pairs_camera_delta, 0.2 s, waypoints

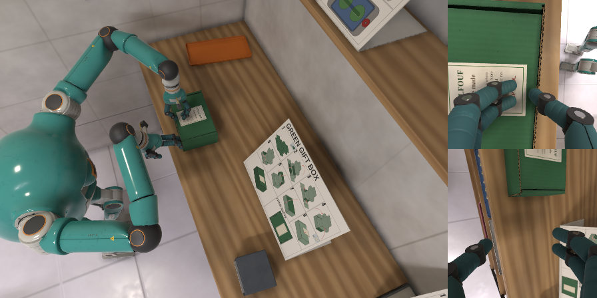R -201 4 1072, 42 20 88, 84 -46 -30, 79, tips 0 -48 145, 12 47 146, -12 48 147. L -189 -140 1242, 5 62 78, -95 27 -16, 15, tips 0 17 146, 12 -15 146, -12 -15 146. Base. Camera 1979, 3 -47 -88

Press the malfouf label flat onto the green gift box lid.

R: grip=+1 thumb thumb_x=+0 thumb_y=+0 thumb_z=+0 index index_x=+0 index_y=+0 index_z=+0 middle middle_x=+0 middle_y=+0 middle_z=+0 | L: position x=-1 y=-3 z=-8 rotation rx=-0.2 ry=-0.4 rz=+0.3 grip=+1 thumb thumb_x=+0 thumb_y=+0 thumb_z=+0 index index_x=+0 index_y=+1 index_z=+0 middle middle_x=+0 middle_y=-1 middle_z=+1 | base forward=+0 left=+0 turn_left=+0.0
